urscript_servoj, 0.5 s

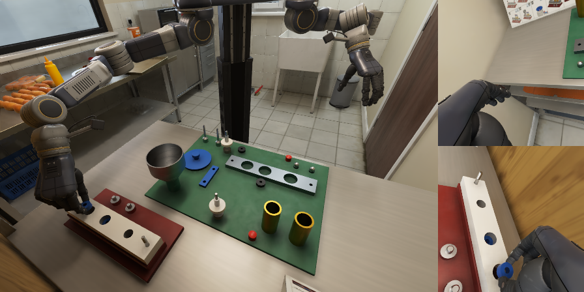R joints 75 80 -89 45 104 -53 -41, 517 -616 914, -2 -3 -100, 100 5 -2, 10, tips 15 29 124, 16 62 126, 7 44 63, -10 43 56, -22 41 51. L joints 79 83 -84 131 59 -76 52, 403 248 1012, 0 0 -100, -100 0 0, 96, tips 15 12 123, 21 -106 124, 4 -106 125, -13 -107 122, -28 -104 102. Torso joints 591. Base. Camera 898 -341 1321, -76 17 -63, 26 96 -6
servoj([1.3097, 1.3913, -1.5606, 0.7870, 1.8142, -0.9266, -0.7185]) # right
rq_move(229) # right
set_thumb([0.015, 0.029, 0.124]) # right
set_index([0.016, 0.062, 0.126]) # right
set_middle([0.007, 0.044, 0.063]) # right
set_ring([-0.010, 0.043, 0.056]) # right
set_little([-0.022, 0.041, 0.051]) # right
servoj([1.3778, 1.4428, -1.4645, 2.2780, 1.0382, -1.3287, 0.9098]) # left
rq_move(0) # left
set_thumb([0.015, 0.012, 0.123]) # left
set_index([0.021, -0.106, 0.124]) # left
set_middle([0.004, -0.106, 0.125]) # left
set_ring([-0.013, -0.107, 0.122]) # left
set_little([-0.028, -0.104, 0.102]) # left
set_torso([0.591])
set_base([0.000, 0.000, 0.0000])

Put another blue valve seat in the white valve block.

servoj([1.2995, 1.3762, -1.5582, 0.7710, 1.8092, -0.9178, -0.7295]) # right
rq_move(255) # right
set_thumb([0.016, 0.040, 0.121]) # right
set_index([0.018, 0.051, 0.122]) # right
set_middle([0.007, 0.045, 0.063]) # right
set_ring([-0.010, 0.042, 0.056]) # right
set_little([-0.021, 0.041, 0.051]) # right
set_base([0.000, 0.000, 0.0002])
